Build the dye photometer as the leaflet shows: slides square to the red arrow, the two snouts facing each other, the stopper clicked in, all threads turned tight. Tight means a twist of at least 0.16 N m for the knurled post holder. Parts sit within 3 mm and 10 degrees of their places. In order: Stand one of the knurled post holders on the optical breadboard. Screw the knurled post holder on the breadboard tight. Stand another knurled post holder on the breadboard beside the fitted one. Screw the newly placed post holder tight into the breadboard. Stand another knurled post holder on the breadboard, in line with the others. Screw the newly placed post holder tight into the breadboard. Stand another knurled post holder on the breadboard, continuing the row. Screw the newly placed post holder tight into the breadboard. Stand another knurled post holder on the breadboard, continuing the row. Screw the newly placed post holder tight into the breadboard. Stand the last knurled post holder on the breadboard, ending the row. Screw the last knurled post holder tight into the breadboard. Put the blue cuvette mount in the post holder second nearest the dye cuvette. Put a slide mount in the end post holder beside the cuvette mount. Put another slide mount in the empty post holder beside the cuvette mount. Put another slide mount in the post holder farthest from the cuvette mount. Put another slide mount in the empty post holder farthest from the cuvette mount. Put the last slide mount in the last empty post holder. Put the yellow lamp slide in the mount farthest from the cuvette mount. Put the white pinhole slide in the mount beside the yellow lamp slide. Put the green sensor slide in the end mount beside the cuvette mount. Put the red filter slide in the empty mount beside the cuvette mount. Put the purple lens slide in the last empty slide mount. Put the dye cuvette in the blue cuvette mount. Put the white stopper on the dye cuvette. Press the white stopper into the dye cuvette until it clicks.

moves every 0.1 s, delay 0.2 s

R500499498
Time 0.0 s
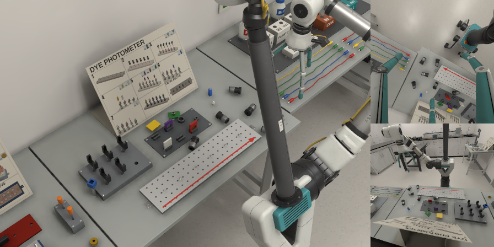C548 R593783555500600500425500434175t500404700i583548700m417548700e665738510

hold
R499500499
Re502497503
Re503493503
Re504490503
Re505488503
Re505486504
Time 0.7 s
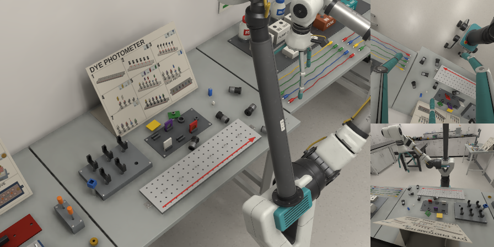C548 R592783555500600500425500434175t500404700i583548700m417548700e666736510

Re506483504
R500500498e506481503
Re507479503
Re506478504
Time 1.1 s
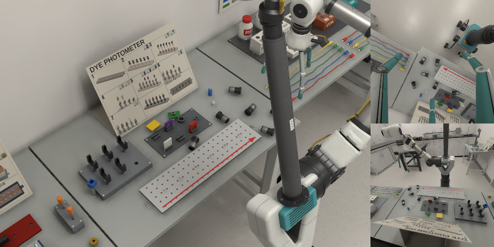C548 R592783555500600500425500434175t500404700i583548700m417548700e667730510

Re506477504
R500499499e506477504
Re506477505
Re506477505
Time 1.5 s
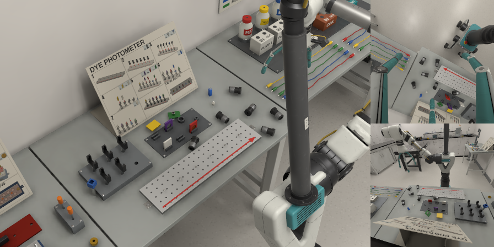C548 R592783555500600500425500434175t500404700i583548700m417548700e669722510

Re505477505
Re505477505
R500499498e504477505
Re504478505
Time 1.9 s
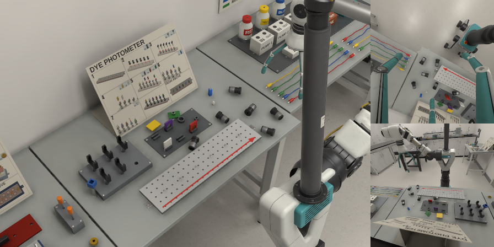C548 R592783556500600500425500434175t500404700i583548700m417548700e670714511

Re504480505
Re503482505
R500498498e503485505
Re503487504
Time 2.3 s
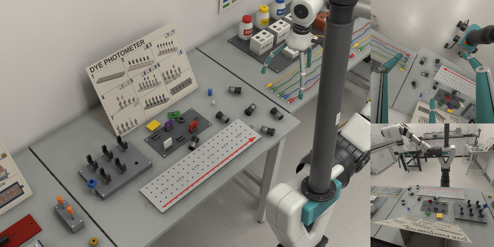C548 R592783555500600500425500434175t500404700i583548700m417548700e671707512

Re503490504
hold
R500497498
Re502499502
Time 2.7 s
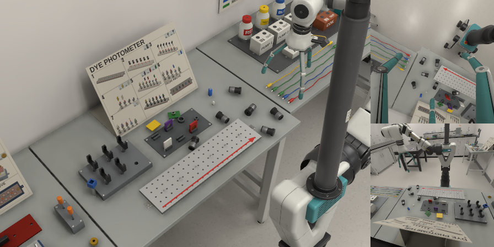C548 R593783555500600500425500434175t500404700i583548700m417548700e671702513

hold
hold
hold
R499499499
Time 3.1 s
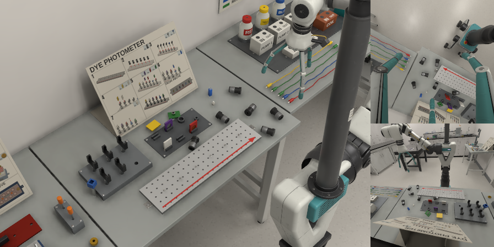C548 R593783555500600500425500434175t500404700i583548700m417548700e671701513

hold
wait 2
R501498499
R503498500
R505498501500501501500
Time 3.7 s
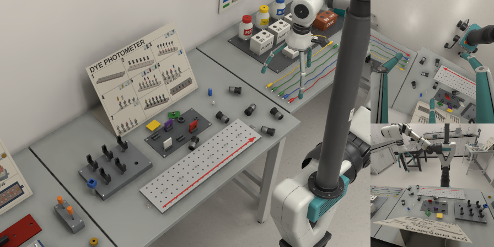C548 R592783555500600500425500434175t500404700i583548700m417548700e671701513

R509498503500503502500
R513498506501504503500
R517498508501505504500
R520499510500505504500
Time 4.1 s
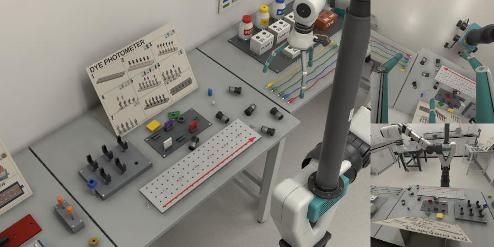C548 R595783557498600500423498436175t500404700i583548700m417548700e674703512

R522500511500506505500
R525503512499506505500
R526505513499506506500
R527508513498506506500e528534498
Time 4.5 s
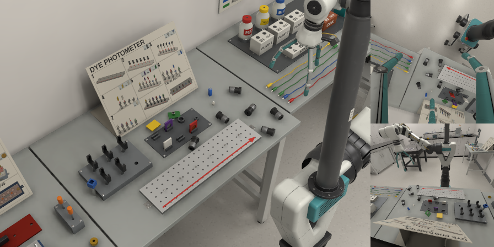C548 R601783561492600500420494441175t500404700i583548700m417548700e681709511

R526511512498506507500e528540500
R524515512497506507500e527544502
R522519511497505508500e524546504
R518523511496504508500e521549506
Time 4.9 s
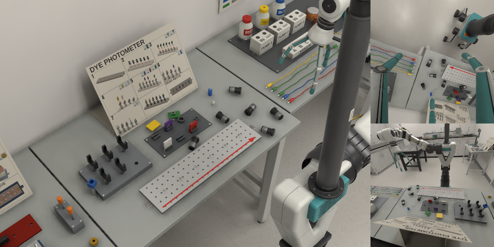C548 R609787565485599499417486446175t500404700i583548700m417548700e690720510

R513526511496503508500e517551509
R506528509495501507500e512553513
R499530509495500507500e506552517
R492531508495498506500e501552520
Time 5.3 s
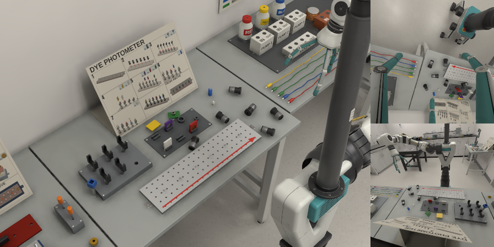C548 R613795569475597494416476451175t500404700i583548700m417548700e696735512

R486531507495497505500e495549523
R479530506495495504500e490548526
R473528506496493503500e484543529
R468525506497492502500e479536531
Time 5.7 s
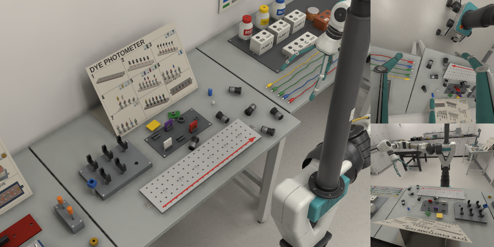C548 R610805571469594488420467450175t500404700i583548700m417548700e695751518

R463521505498490501500
R460517505499490500500
R459513504500489498500
R458508505502489497500e464516532
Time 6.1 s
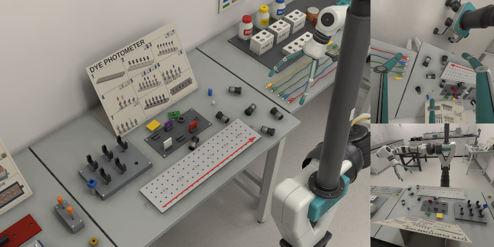C548 R599812573469593482426464444175t500404700i583548700m417548700e688762529

R459504504503488496500e463502531
R461499505504489495500e465491527
R463495505506489494500e463489526
R465491507507489493500e463486524
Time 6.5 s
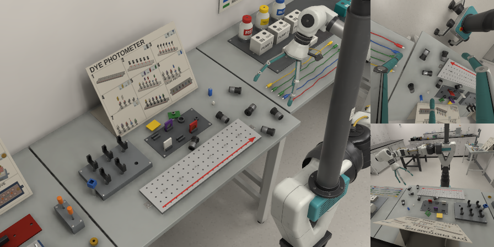C548 R587815575475595480432468434175t500404700i583548700m417548700e676765538

R469488507508490493500e465483521
R473487506508492492500e468480517
R477485507508493492500e471479514
R480484507508494492500e472478512
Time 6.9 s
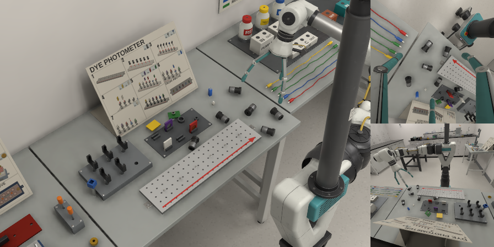C548 R577813577484598485438478425175t500404700i583548700m417548700e664760545

R483483507508494493500e476478509
R486483507508495493500e479479507
R489484506507496494500e481482506
R491485505506497495500e484484505
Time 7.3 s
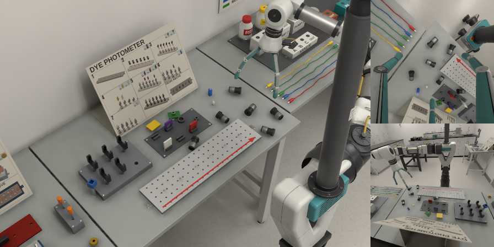C548 R572808581493599492442490420175t500404700i583548700m417548700e656753549

R493487505505498496500e487488504
R495488504504498496500e491489502
R497491502504499497500e492492501
Re496494500
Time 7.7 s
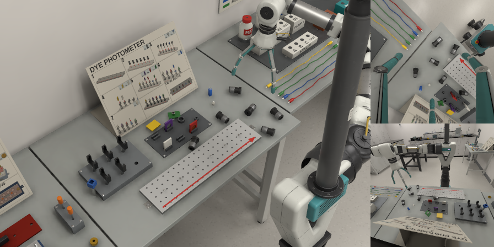C548 R570804583498600498444497417175t500404700i583548700m417548700e651748550

hold
hold
hold
hold
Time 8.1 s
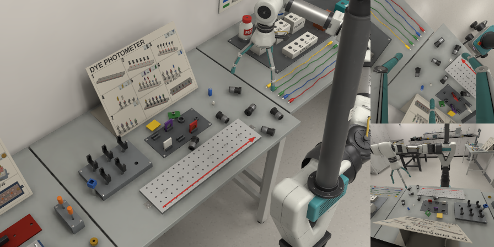C548 R569803584500600500444500417175t500404700i583548700m417548700e650747550

hold
hold
R499497497
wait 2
R500497498
R500498498
hold
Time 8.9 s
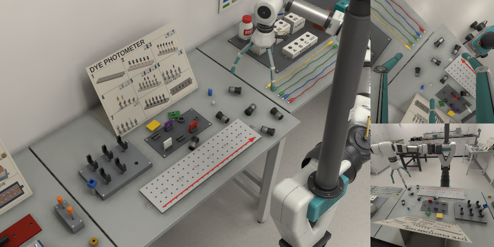C548 R569803583500600500444500417175t500404700i583548700m417548700e650746550

hold
Rt500503499i497498499m503498499
Rt500512502i488493503m512493503
Rt500525506i478488506m522488506
Rt500525505i478488505m522488505
Rt500522503i481489503m519489503
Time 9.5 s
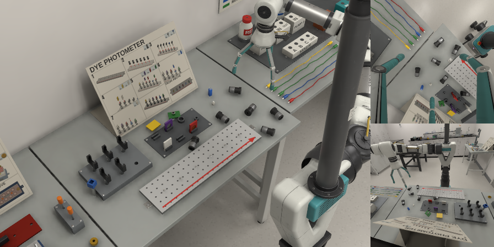C548 R569803583500600500444500417151t500418702i571541703m429541703e650746550

Rt500514501i487492501m513492501
Rt500512499i489493499m511493499
Rt500509499i492495499m508495499
Rt500508498i493496498m507496498
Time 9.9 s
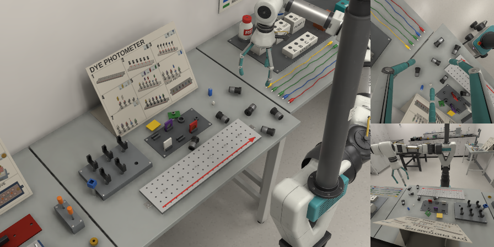C548 R569803583500600500444500417101t500443705i549528705m451528705e650746550

Rt500509498i493496498m507496498
Rt500508498i493496498m507496498
Rt500508497i493496497m507496497
Rt500507497i494496497m506496497
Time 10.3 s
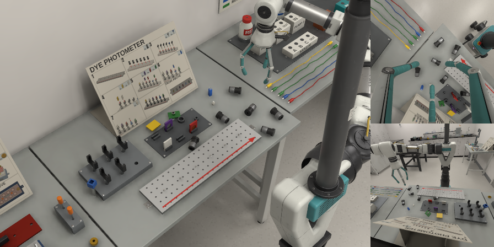C548 R569803583500600500444500417078t500455702i540523703m460523703e650746550

Ri496498498m504498498
R500502498t500504499i497498499m503498499
R500520498t500508500i493496500m507496500
R500541499t500501500i498499500m502499500
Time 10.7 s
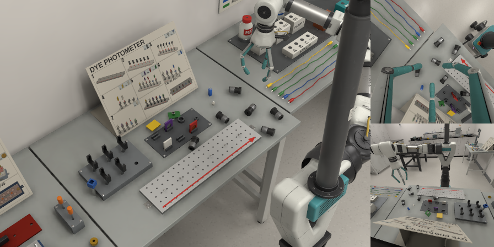C548 R569803583500600500444500417063t500462699i533519700m467519700e650746550

R500559499t500510498i486492497m514492497
R500566499t500502500i498499500m502499500
R500569498t500504500i497498500m503498500
R501566499t500506500i492496499m508496499
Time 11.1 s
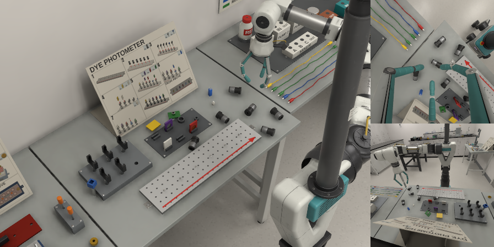C548 R569818583500600500444500417041t500471698i523513698m477513698e652752550

R501548499t500519495i475486492m525486492
R501527499500499501500t500501500i498499500m502499500
R500509498t500493502i511506503m489506503
hold
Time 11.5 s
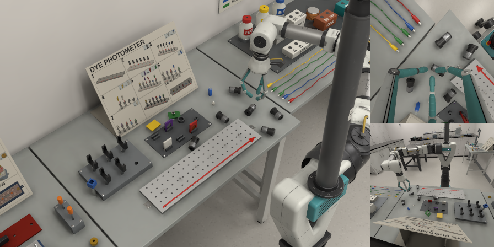C548 R569836584500600500444500417011t500483696i508505695m492505695e652758551

R499499498500500500500
hold
R500500498
R500508498
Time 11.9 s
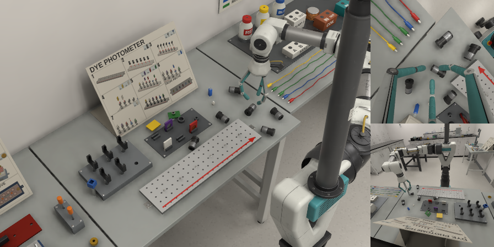C548 R569837583500600500444500417042t500473699i524514699m476514699e652758551

R499517498e498503501
R499522499
R499522499
R500520498
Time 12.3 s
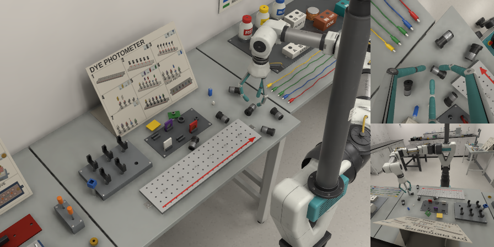C548 R569841583500600500444500417042t500473699i524514699m476514699e652759551

R500518498
R500512498
hold
hold
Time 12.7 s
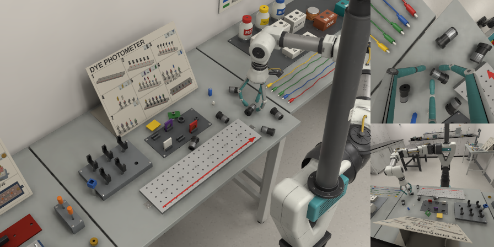C548 R569847583500600499444500417042t500473699i524514699m476514699e651760551

hold
hold
Ri496498500m504498500
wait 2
Ri496498500m504498500
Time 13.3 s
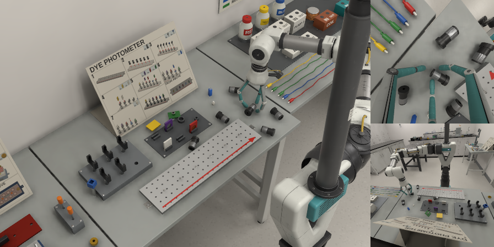C548 R569848583500600500444500417039t500473699i522513699m478513699e651761551

Ri496498500m504498500
Ri496498499m504498499
Ri496497499m504497499
Ri495497499m505497499
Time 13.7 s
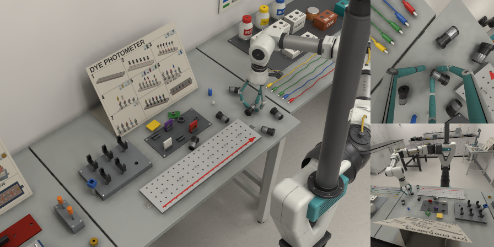C548 R569848583500600500444500417033t500473699i518511699m482511699e651761551

Ri495498499m504498499
Ri496500499m504500499
hold
hold
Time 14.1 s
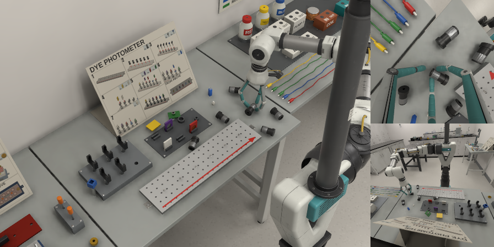C548 R569848583500600500444500417032t500473699i518509699m483509699e651761551

R499494497
R498489494
R496485492
R494484490
R493485488
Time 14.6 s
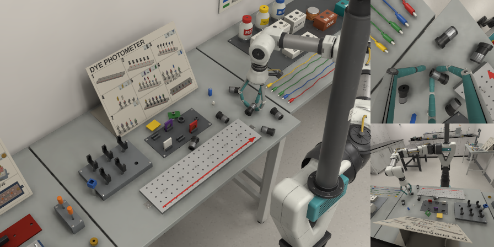C548 R569846582500600500444500417032t500473699i518509699m483509699e651760551

R491486487501500499500
R490488484508500495500
R489490483515499490500
R488493481521499485500
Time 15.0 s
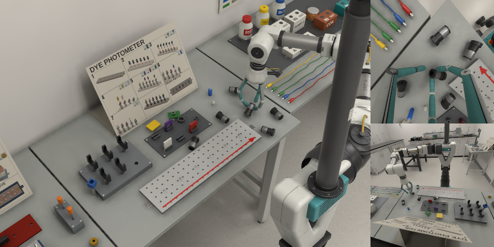C548 R566842579501600501444502417031t500473699i517509699m483509699e650758552

R487495480524500483500e457484510
R487498480525500483500e450483509
R487500481526500483500
R487502481526500483500
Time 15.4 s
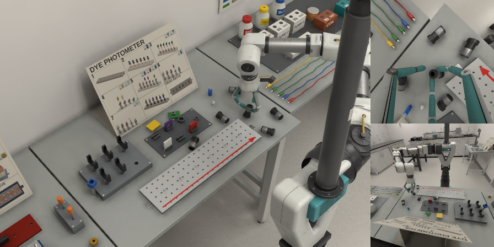C548 R564840575517595525447530420031t500473699i517509699m483509699e638754554

R488504481524500484500
R490503487518500489500
R495501492
hold
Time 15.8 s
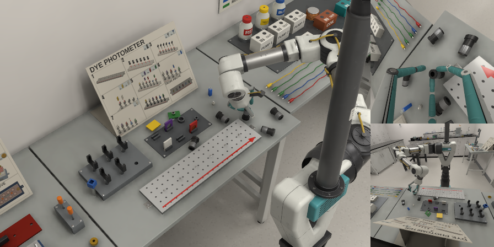C548 R561841571532582548455558432031t500473699i517509699m483509699e619751556

R501499498501500499500
hold
hold
hold
